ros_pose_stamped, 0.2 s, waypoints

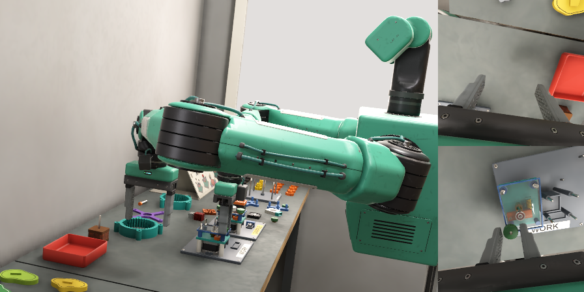R 436 -10 82, 0 0 -100, 0 -100 0, 28. L 578 162 128, 0 0 -100, 100 0 0, 80. Base. Camera 156 1282 493, 23 -96 -15, -96 -25 10
right_pose: {position: {x: 0.4355, y: -0.0100, z: 0.0823}, orientation: {x: 1.000, y: -0.002, z: -0.001, w: 0.002}}
right_gripper: {position: 0.0280}
left_pose: {position: {x: 0.5778, y: 0.1620, z: 0.1275}, orientation: {x: -0.707, y: -0.707, z: -0.002, w: 0.001}}
left_gripper: {position: 0.0801}
base: {forward: 0.0000, left: 0.0000, turn_left: 0.000}

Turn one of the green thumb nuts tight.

right_pose: {position: {x: 0.4354, y: -0.0099, z: 0.0826}, orientation: {x: 0.966, y: 0.257, z: -0.001, w: 0.002}}
left_pose: {position: {x: 0.5781, y: 0.1618, z: 0.1281}, orientation: {x: -0.713, y: -0.701, z: 0.001, w: 0.000}}
base: {forward: 0.0002, left: 0.0004, turn_left: 0.000}
